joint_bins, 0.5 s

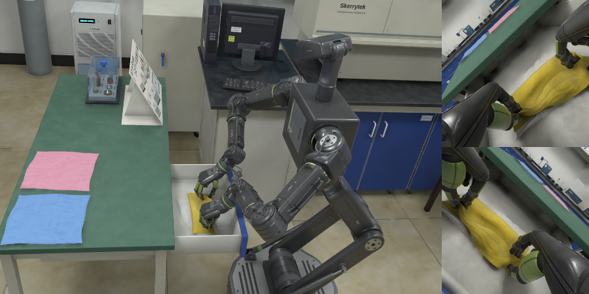R joints 47 41 -94 116 4 -68 85, 389 -98 697, 5 1 -100, 98 17 6, 20, tips 15 29 125, 24 65 125, 6 64 125, -10 41 66, -21 39 60. L joints 58 35 -104 114 12 -71 94, 397 80 704, 1 -1 -100, -99 12 -1, 0, tips 13 -37 126, 23 -49 125, 6 -50 127, -10 -43 56, -22 -42 51. Torso joints 382. Base. Camera 626 1368 1918, -16 -82 -55, -99 13 9

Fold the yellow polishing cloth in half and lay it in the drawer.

128 128 128 128 128 128 128 51 128 129 128 128 128 128 128 129 128 128 128 128 128 128 128 138 128 134 134 156 123 116 0 128 128 128 128 128 128 128 128 128 128 128 128 128 128 128 128 128 128 128
